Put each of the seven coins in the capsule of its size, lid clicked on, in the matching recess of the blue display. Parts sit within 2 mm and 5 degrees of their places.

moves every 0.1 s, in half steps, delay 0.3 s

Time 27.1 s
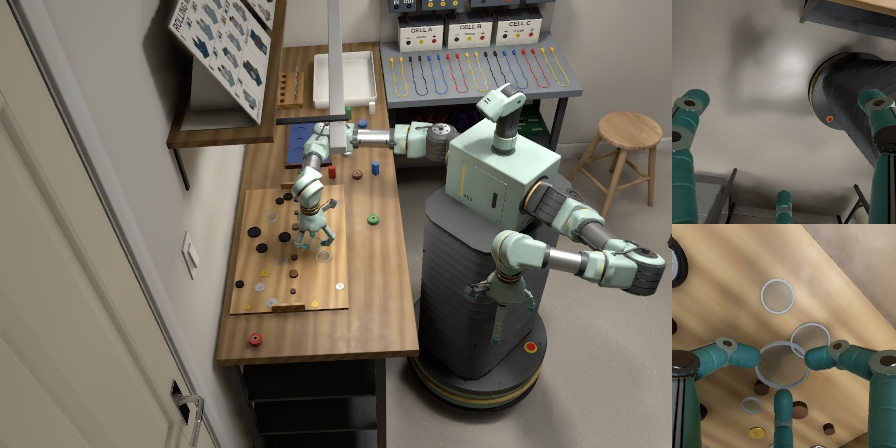C545 R457851576500600500520500402044t500468634i525514633m474514633e473797648 L579812471500600500434500575142t500582647i571459647m429459647e648765463

R495502619
R496506598
R498506562
hold
hold
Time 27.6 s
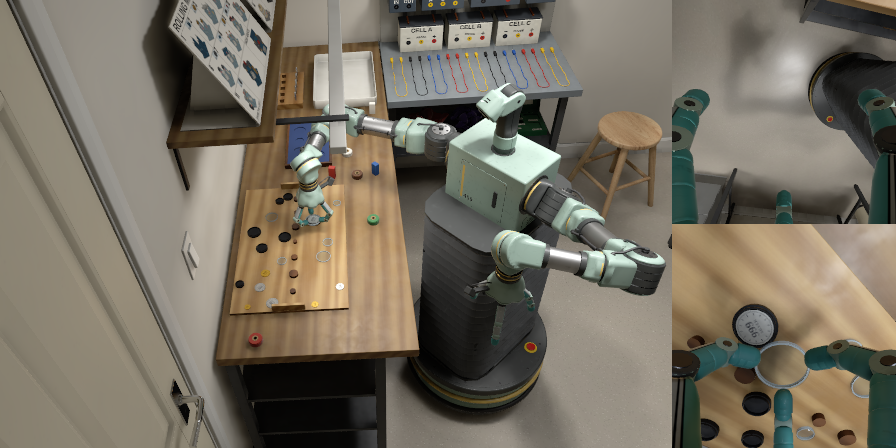C545 R455851606500600500520500402044t500469634i525514633m474514633e481797671 L579812471500600500434500576142t500582647i571459647m429459647e648765463

R502498504t500508496m510496496
hold
hold
R504512498
R505526497
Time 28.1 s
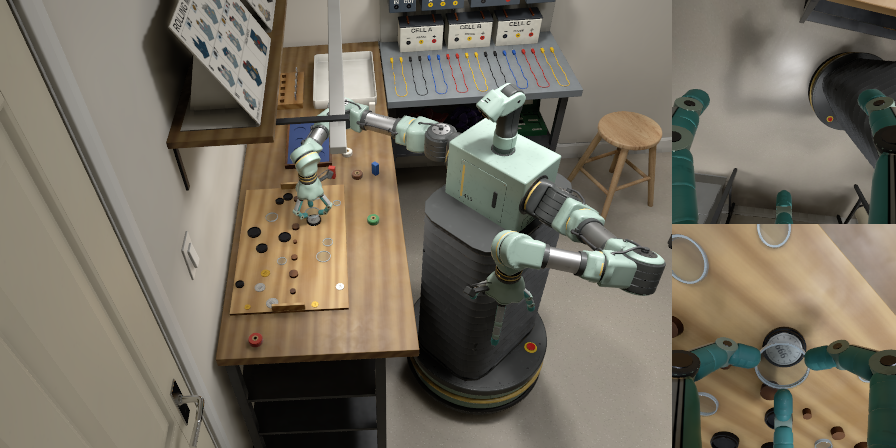C545 R455852614500600500520500402044t500469634i525514633m474514633e484797677 L579812471500600500434500575142t500582647i571459647m429459647e648765463

R505534497
R504532498
R503524500
R503516500
R501514501
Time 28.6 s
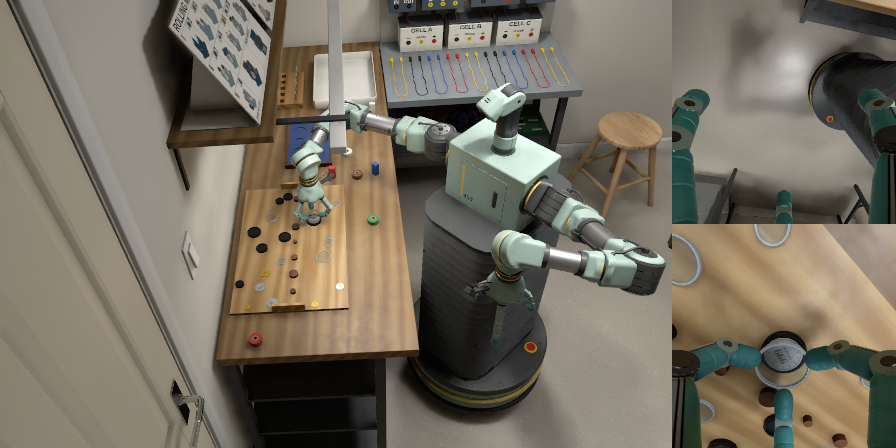C545 R455855614500600500519500402044t500469634i525515633m474514633e484798677 L579812471500600500434500576142t500582647i571459647m429459647e648765463

R501514501
R501516501
R501520501
hold
hold
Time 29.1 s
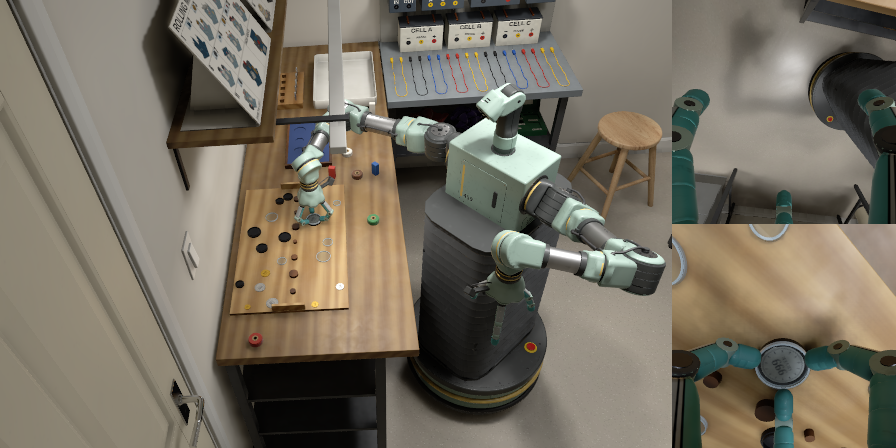C545 R455859613500600500520500402044t500469633i525515633m475515633e484799677 L579812471500600500434500576142t500582647i571459647m429459647e648765463

R503516503t500506498m511494495
hold
R503516503
hold
R503510503
R503500503
R502492504
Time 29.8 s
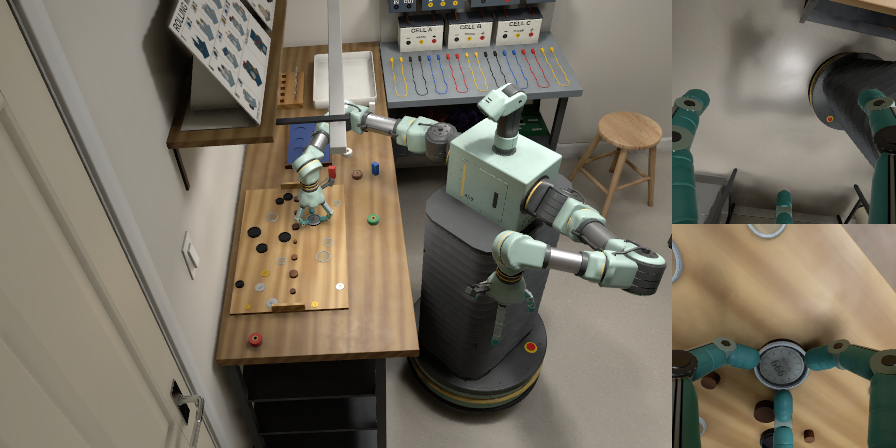C545 R455860613499600500519500402044t500468632i525514632m474514632e484799677 L579812471500600500434500575142t500582647i571459647m429459647e648765463

R502488504
R503482503
R503474503
R503458503
R502440507
R501422523
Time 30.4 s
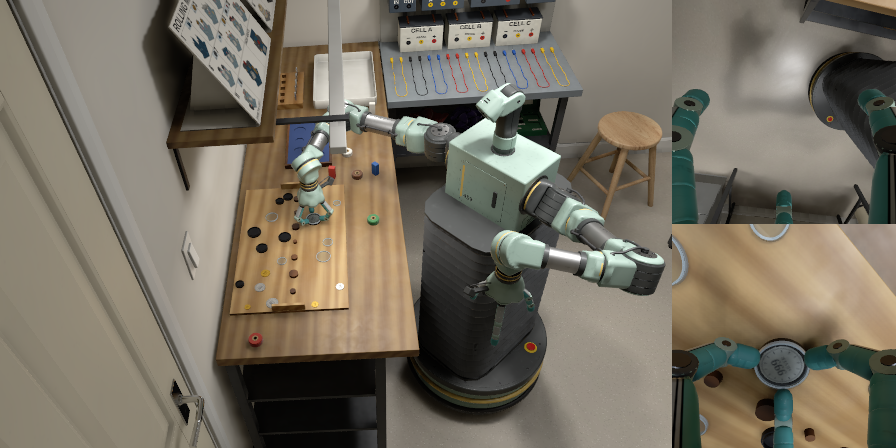C545 R455859613500600500520500402044t500468633i525514633m475514633e484799677 L579812471500600500434500575142t500582647i571459647m429459647e648765463

R501408549
R505410582
R506426610
R507450627
R508472636
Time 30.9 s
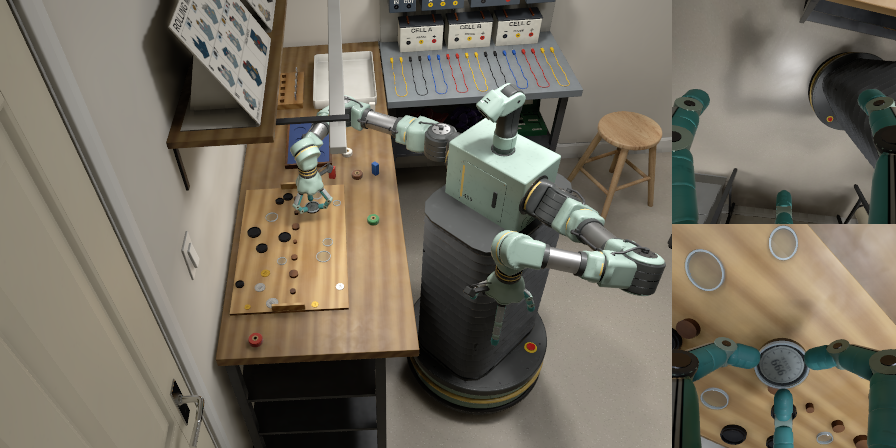C545 R455848616500600500520500402044t500468633i525514633m475514633e486796679 L579812471500600500434500575142t500582647i571459647m429459647e648765463

R506486640
R508494641e572514570
R507496643e572514564
R507496643e573514557
R507496643e568510550
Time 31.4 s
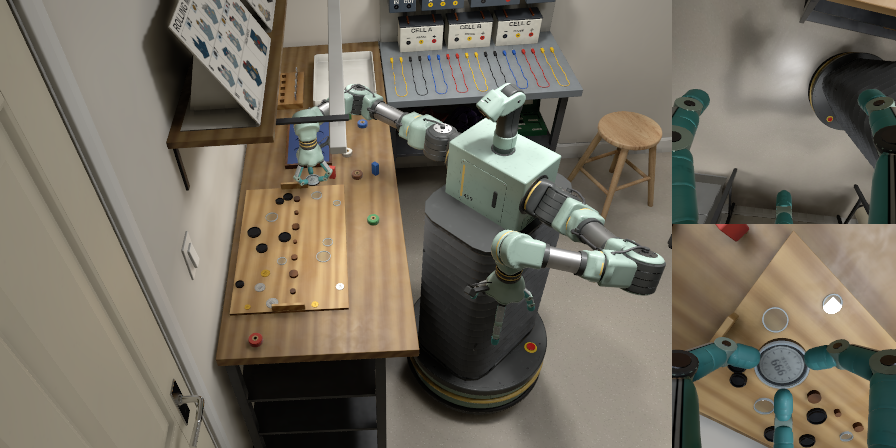C545 R456838640500600500520500402044t500468633i525514633m475514633e498795694 L579812471500600500434500575142t500582647i571459647m429459647e648765463

R507496643e565506545
R508500641501500499500e562502539
R508504641e557500532
R508516638
R509534634
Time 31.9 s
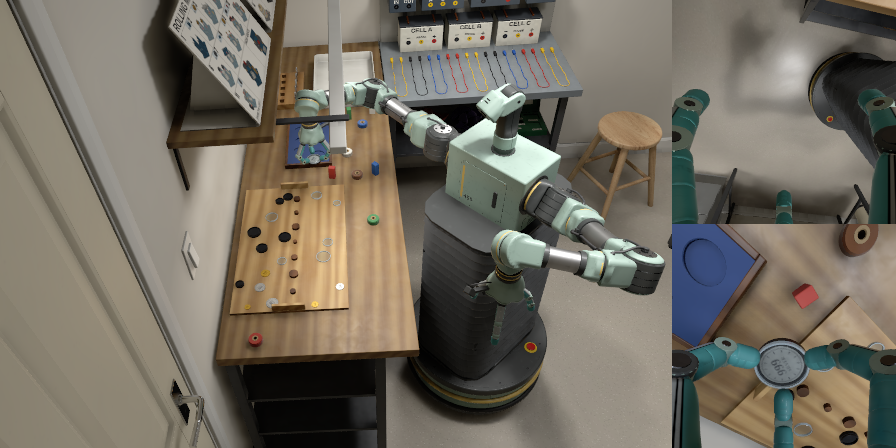C545 R456838669500600500520500402044t500468633i525514633m475514633e513798706 L579812472500600500434500576142t500582647i571459647m429459647e648765463

R508552614
R507564582
R504556547
R504536522
R502516507
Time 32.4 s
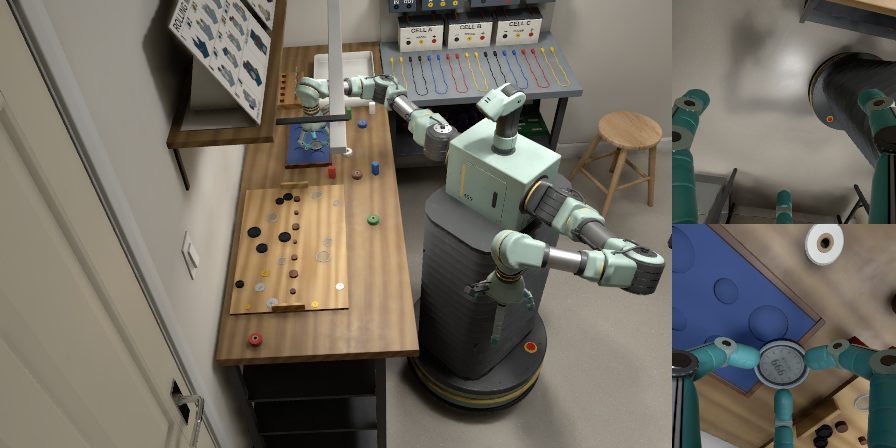C545 R457844697501600500520500402044t500468633i525514633m475514633e523798712 L579812472500600500434500576142t500582647i571459647m429459647e648765463

hold
R503498500
hold
hold
hold
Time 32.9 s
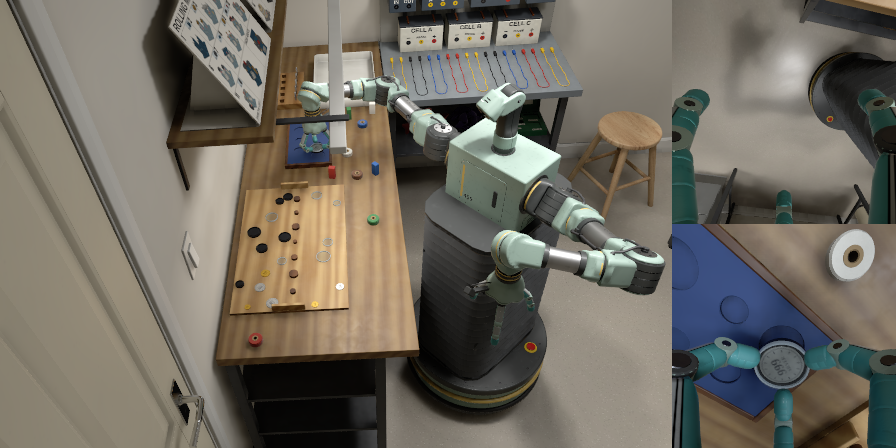C545 R457851702501600500520500402044t500468633i525514633m475514633e526800713 L579812471500600500434500576142t500582647i571459647m429459647e648765463

hold
hold
R503494500
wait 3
R503514500
R504528501
R504536501e503522500
R504530501
R504522501
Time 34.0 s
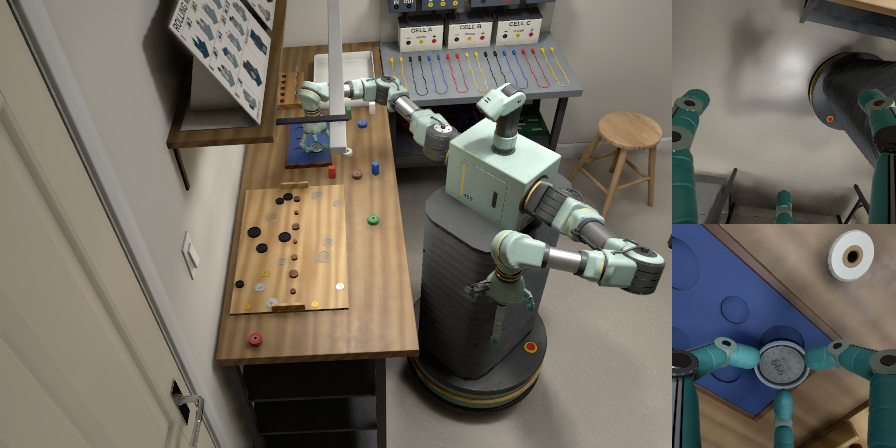C545 R457851702501600501520500402044t500468633i525514633m475514633e526800713 L579812471500600500434500576142t500582647i571459647m429459647e648765463

R503516500
R503512500
R503510500
hold
R503502500
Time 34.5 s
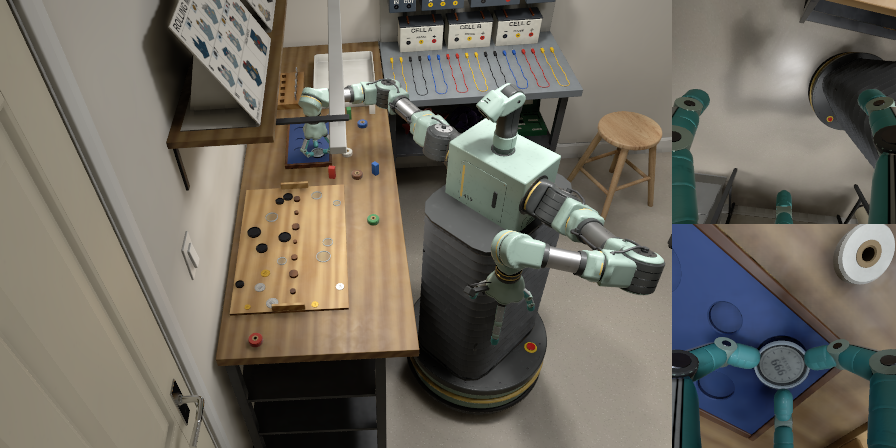C545 R458857702501600501520500402044t500468633i525514633m475514633e526804713 L579812472500600500434500576142t500582647i571459647m429459647e648765463

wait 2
R503496500t500505498i492496496m508496496
R503492500t500502499i497499499m503498499
R503488500t500499501i501500500m499500500
R503486500t500498502i502501500m498501500
Rt500496505i504502501m497502501
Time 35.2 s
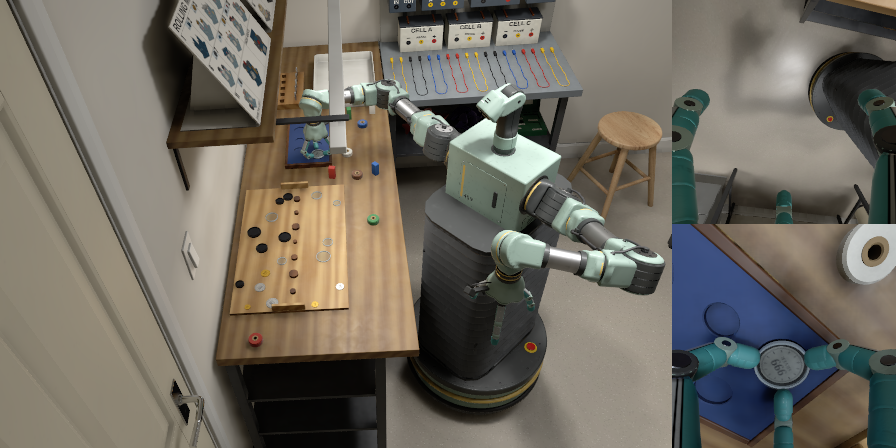C545 R458859702501600501520500402044t500468633i525514633m475514633e526804713 L579812471500600500434500575142t500582647i571459647m429459647e648765463

R503490500t500493508i509506509m491506509
R501486501t500495506
R500480500t500495504m495503506
R501468499t500499500i501501501
R503462500t500498501
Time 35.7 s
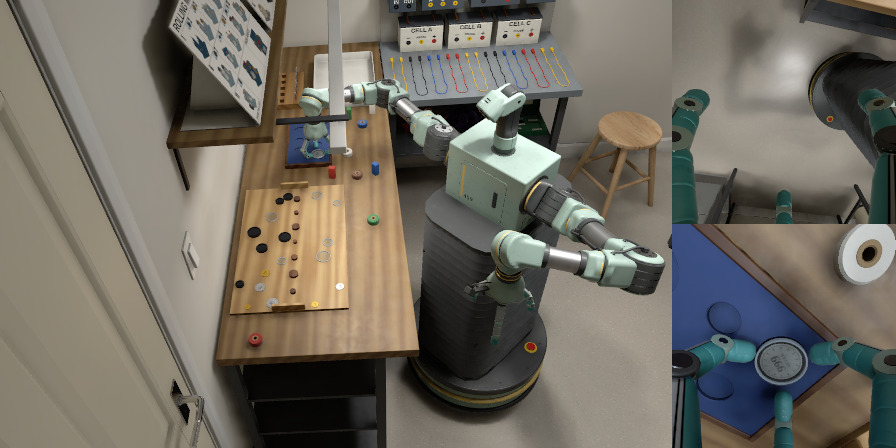C545 R458857702501600500520500402058t500462640i532518638m468518638e526804713 L579812471500600500434500576142t500582647i571459647m429459647e648765463

R503466500t500501499
hold
hold
hold
hold
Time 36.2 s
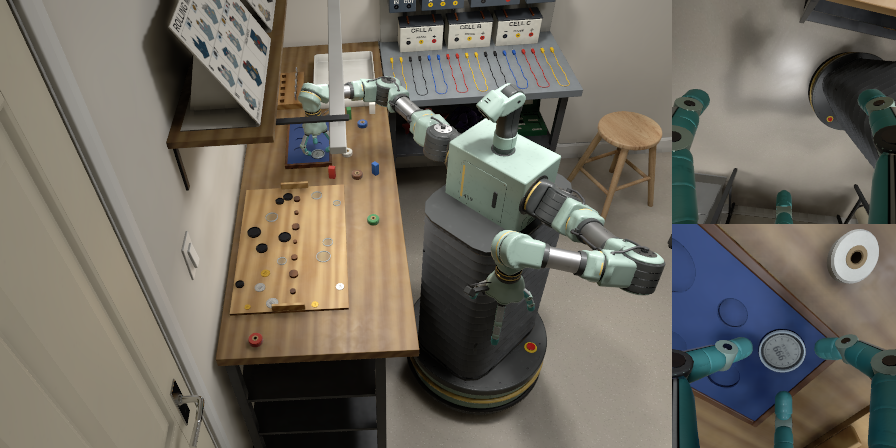C545 R458852702501600501520500402064t500459643i535520641m465519642e526801713 L579812471500600500434500576142t500582647i571459647m429459647e648765463

R504470493500498500500t500502498i496498495m504498495
R503442479t500508494i489494492m510495491
R503424446499496501500t500511491m510495492
R502424411499496501500i491495496m509495496e467480486
R502444381500494500500t500505497i494497498e455492481
R502464362500494500500e448500475
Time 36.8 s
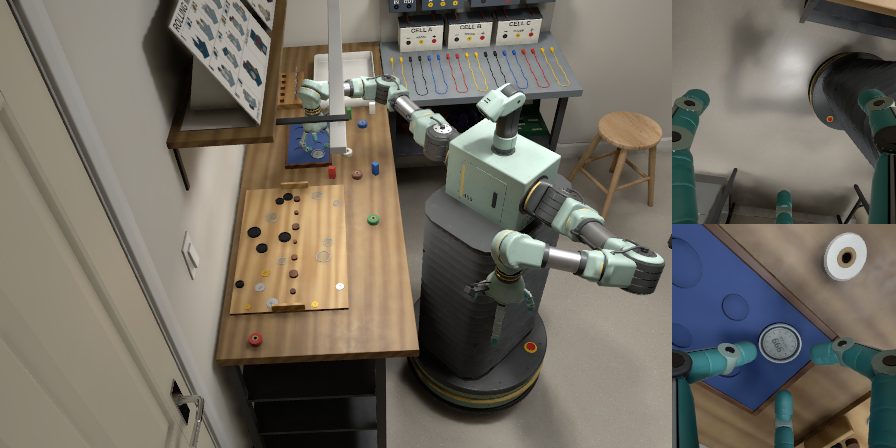C545 R458847700501600500520500402049t500466638i527516635m472516635e526799713 L579812472500600500434500576142t500582647i571459647m429459647e648765463

R503482355t500503500e439502469
R504490351500496500500t500494502i498498499m503499499e433502464
R504494351499496499500t500503500i500499500m501500500e427500456
R503496350499494499500
R503496350
